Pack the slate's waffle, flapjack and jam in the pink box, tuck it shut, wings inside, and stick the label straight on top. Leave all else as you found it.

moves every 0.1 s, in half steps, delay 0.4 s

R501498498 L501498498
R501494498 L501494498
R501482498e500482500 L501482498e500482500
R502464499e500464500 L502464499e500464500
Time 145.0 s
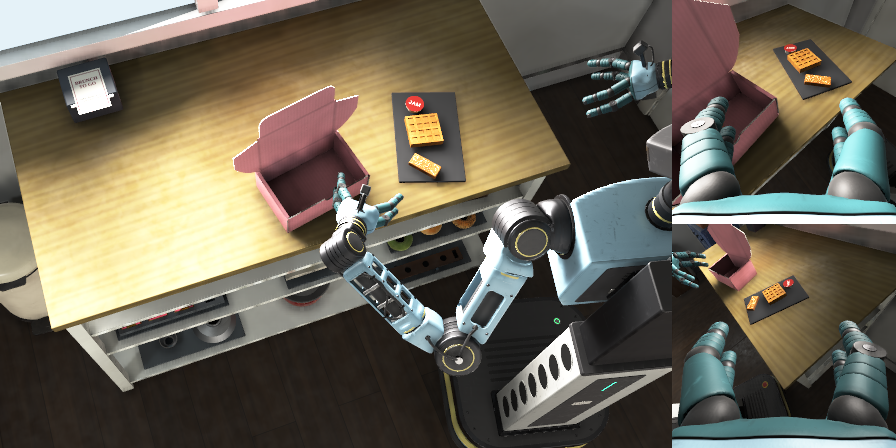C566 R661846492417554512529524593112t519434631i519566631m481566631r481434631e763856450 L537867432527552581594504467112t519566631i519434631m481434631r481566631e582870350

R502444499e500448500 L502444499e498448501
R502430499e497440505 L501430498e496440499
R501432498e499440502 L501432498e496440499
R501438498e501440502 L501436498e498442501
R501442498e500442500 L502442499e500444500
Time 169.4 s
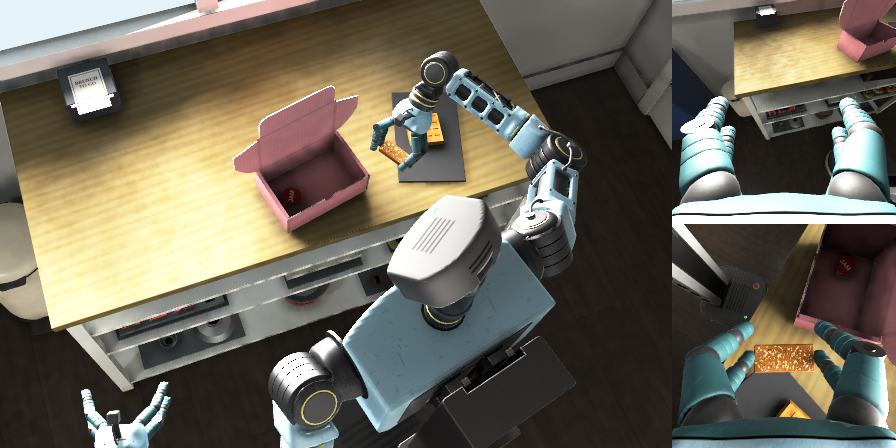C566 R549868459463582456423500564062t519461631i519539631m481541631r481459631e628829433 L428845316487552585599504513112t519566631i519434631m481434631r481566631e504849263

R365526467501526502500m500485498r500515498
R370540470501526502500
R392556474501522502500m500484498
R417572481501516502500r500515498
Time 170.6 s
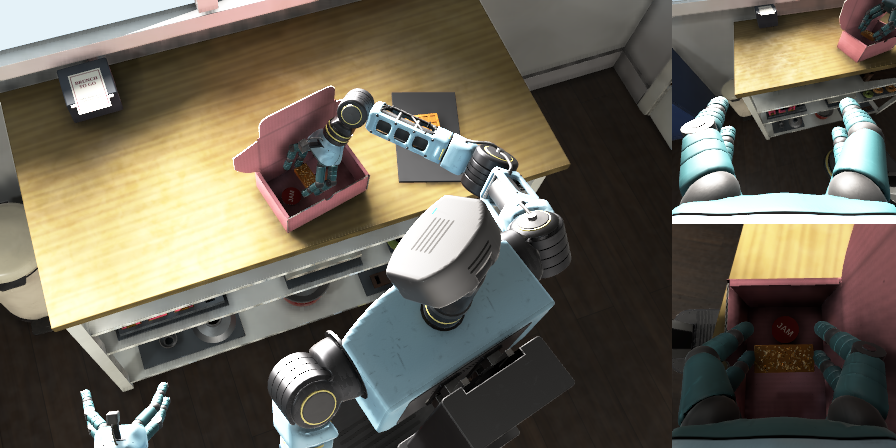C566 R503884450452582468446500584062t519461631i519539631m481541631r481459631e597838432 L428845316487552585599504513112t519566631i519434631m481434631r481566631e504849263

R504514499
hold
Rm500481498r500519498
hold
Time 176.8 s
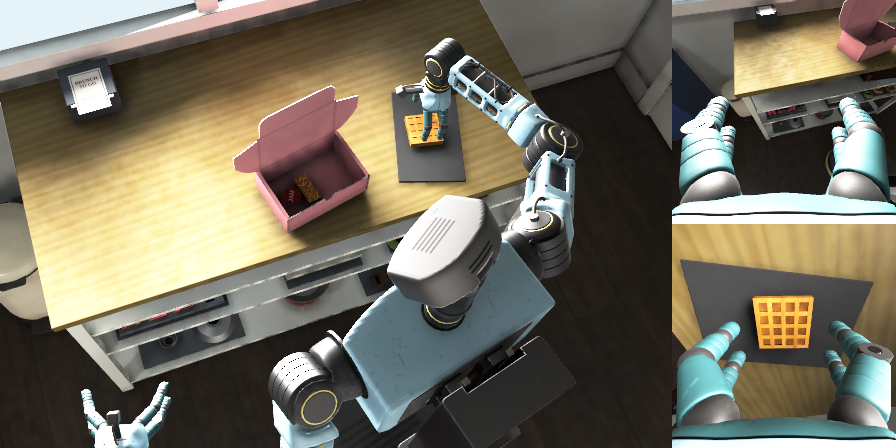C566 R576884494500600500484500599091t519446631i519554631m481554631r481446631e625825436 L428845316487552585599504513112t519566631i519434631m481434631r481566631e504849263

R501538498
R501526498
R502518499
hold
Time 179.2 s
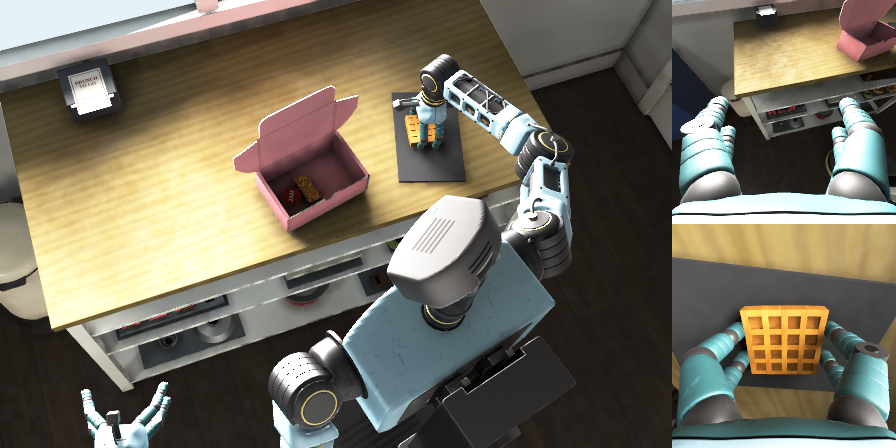C566 R575898494500600500484500599075t519455631i519546631m481547632r481453632e622829435 L428845316487552585599504513112t519566631i519434631m481434631r481566631e504849263

R493440483r500501500e518476505
R493448483
R493460485
hold
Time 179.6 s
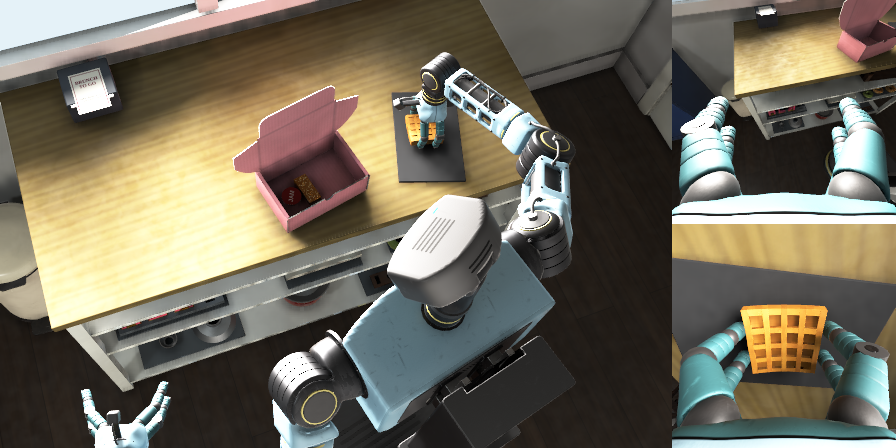C566 R575895494500600500484500599075t519455631i519546631m481546633r481454631e623828435 L428845316487552585599504513112t519566631i519434631m481434631r481566631e504849263

hold
hold
hold
hold
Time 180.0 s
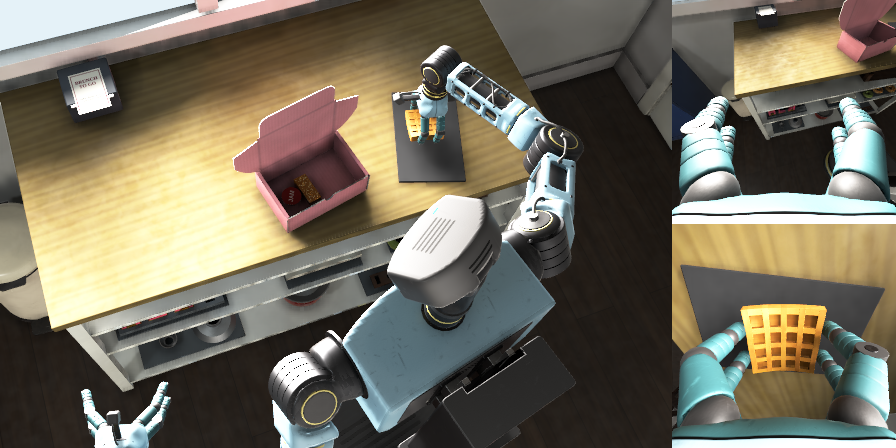C566 R574887492500600500484500599074t519455631i519546631m481545632r481454631e626825436 L428845316487552585599504513112t519566631i519434631m481434631r481566631e504849263

R491488492500498500500
R480476481500494500500
R460456464500488500500
R439440449500482500500
R418434435500478500500
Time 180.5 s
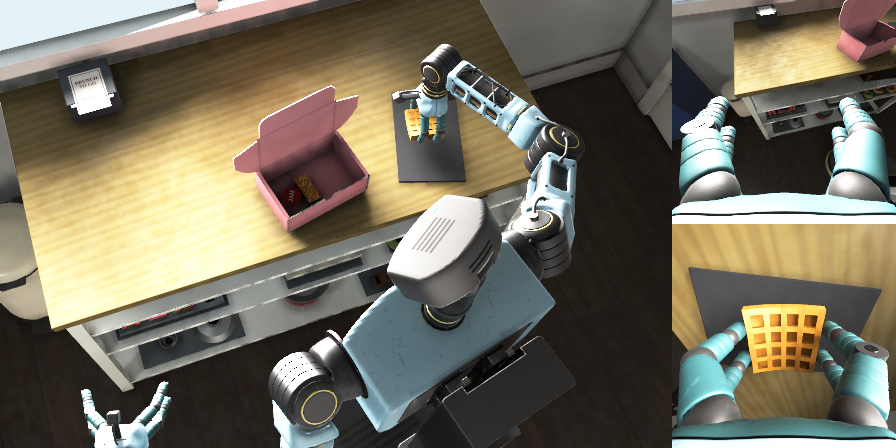C566 R574885491500600500484500599074t519455631i519546631m481545632r481454631e626825436 L428845316487552585599504513112t519566631i519434631m481434631r481566631e504849263

R401438427500476500500
R388452427500474500500
R380468427500474500500
R374484429498474501500
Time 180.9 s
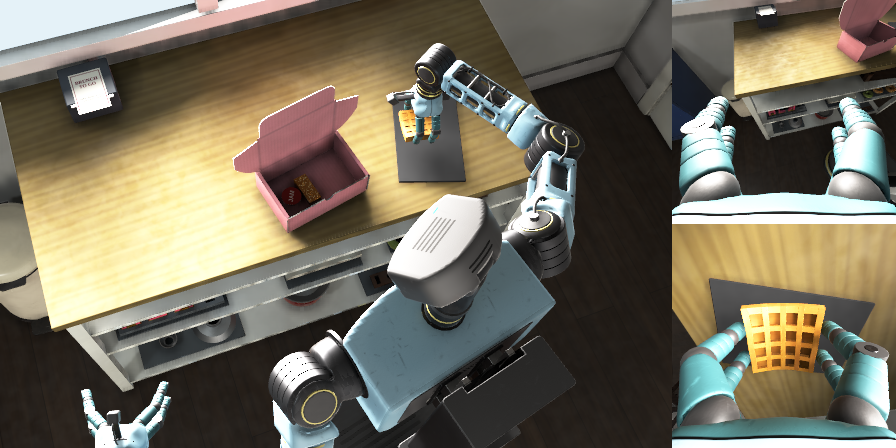C566 R569880487500600500479500598074t519455631i519546631m481545632r481454631e626824436 L428845316487552585599504513112t519566631i519434631m481434631r481566631e504849263

R371498430498474501500
R369504433500474500500e396506502
R372512434500474500500e396502496
R387526444501478502500
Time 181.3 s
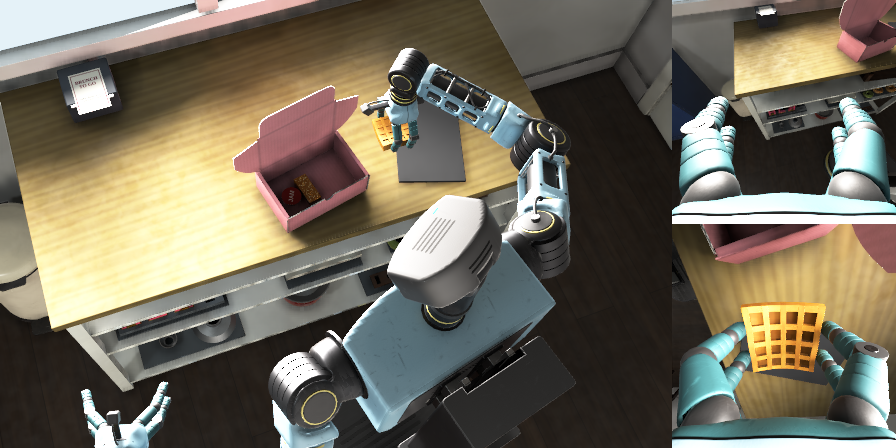C566 R552872476500600501466500594074t519455631i519546631m481545632r481454631e618825438 L428845316487552585599504513112t519566631i519434631m481434631r481566631e504849263

R407548455501482502500
R441570472
R471584486501494502500
R491590497
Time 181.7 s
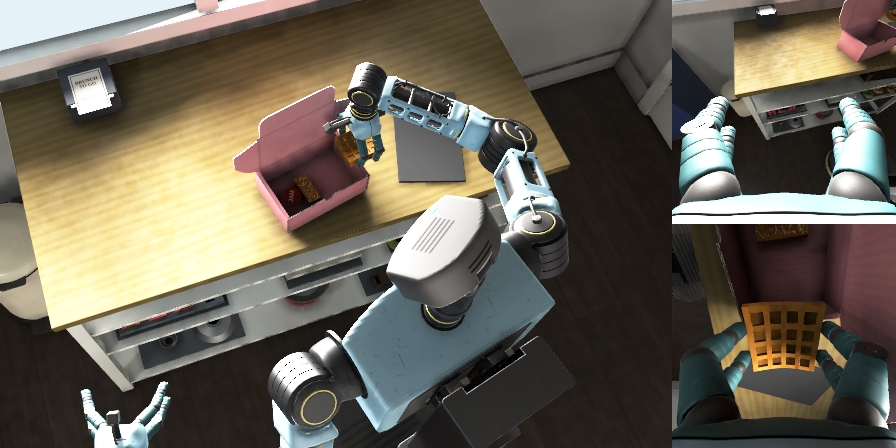C566 R531872466501600500453500588074t519455631i519546631m481545632r481454631e602826439 L428845316487552585599504513112t519566631i519434631m481434631r481566631e504849263

R501590502
R502576501
R502560501
R502542499
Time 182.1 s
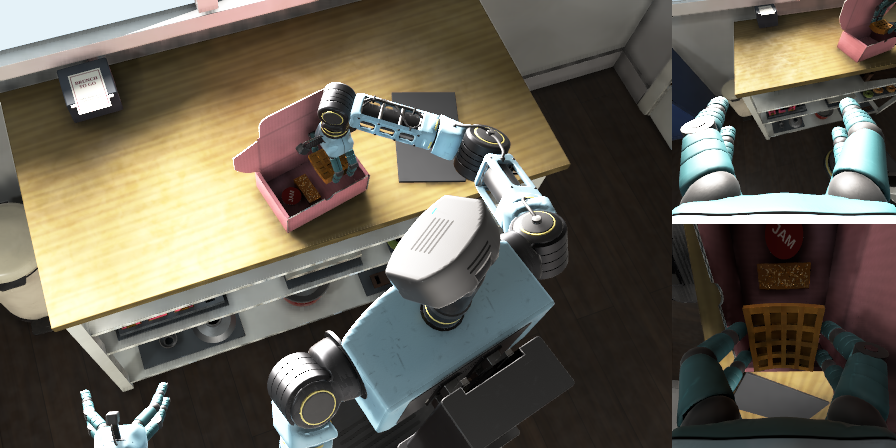C566 R519881460501600500446500584074t519455631i519546631m481545632r481454631e591829436 L428845315487552585599504513112t519566631i519434631m481434631r481566631e504849263

R502526499
R504514499
hold
hold
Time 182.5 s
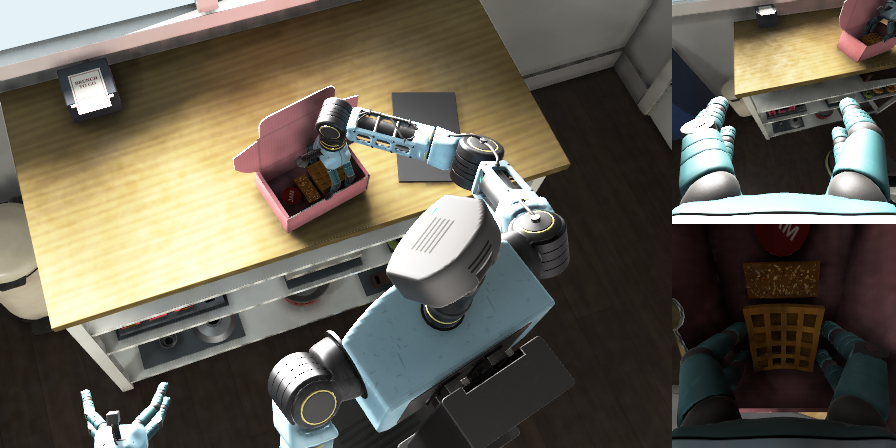C566 R518894460500600500446500584074t519455631i519546631m481545632r481454631e589833433 L428845316487552585599504513112t519566631i519434631m481434631r481566631e504849263

hold
hold
hold
hold
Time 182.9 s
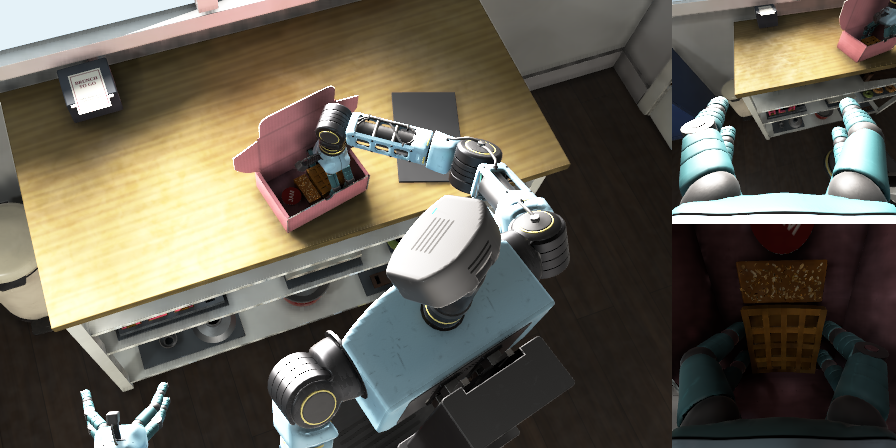C566 R518898460500600500446500584074t519455631i519546631m481545632r481454631e589834433 L428845316487552585599504513112t519566631i519434631m481434631r481566631e504849263

R504498501
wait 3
Rt500493501i500507500m500507499r500494500 L508500512500504500500t500494500i500506500m500506500r500494500
R502498499t500490500i500509499m500510498r500492499 L514502527500508500500t500488500i500512500m500512500r500488500
R502488499i500509499m500510498 L527506557499516502500t500488500i500512500m500512500r500488500
R502476499t500497500i500504500m500504500r500497500 L537510583497522503500t500489500i500511500m500511500r500489500
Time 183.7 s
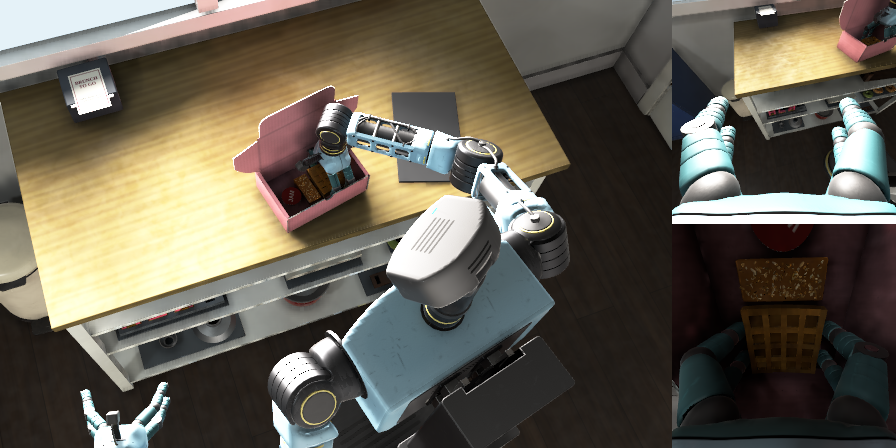C566 R518898460500600500446500584074t519455631i519546631m481545632r481454631e589834433 L428845316487552585599504513112t519566631i519434631m481434631r481566631e504849263

R502450501t500501500i500501500 L547512607497530503500t500489500i500511500m500511500r500489500
R502428501i500499500m500499500 L553514620497534503500t500489500i500511500m500511500r500489500
R502408499m500499500 L556514625497536503500t500489500i500511500m500511500r500489500
R504396499 L557516627497536503500t500489500i500511500m500511500r500489500
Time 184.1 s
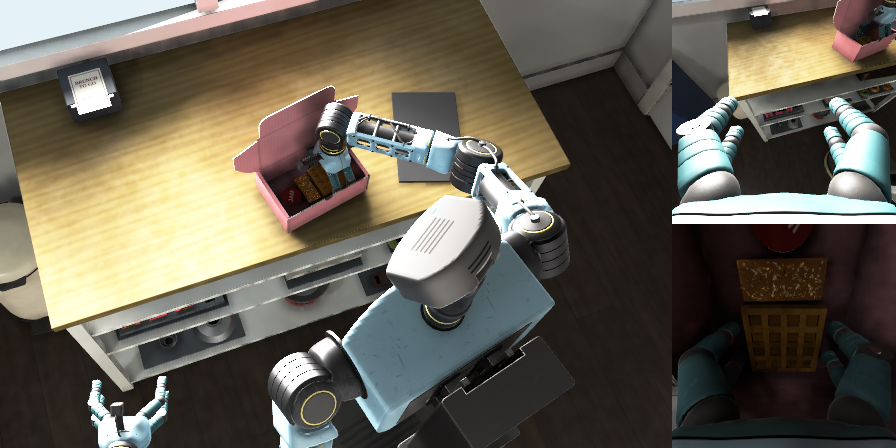C566 R518897460500600500446500584091t519446631i519554631m481554631r481447631e589834433 L430846321491552585600504508093t519554631i519445631m481445631r481555631e504849263

R511394501497500505500e517462522 L557516627497536505500t500489500i500511500m500511500r500489500
R518396505495500510500 L557514629497536505500t500488500i500511500m500511500r500489500
R536420510488502522500 L559514628497534505500t500488500i500512500m500512500r500488500
R550446514483502532500 L559514628497534503500t500489500i500512500m500512500r500488500
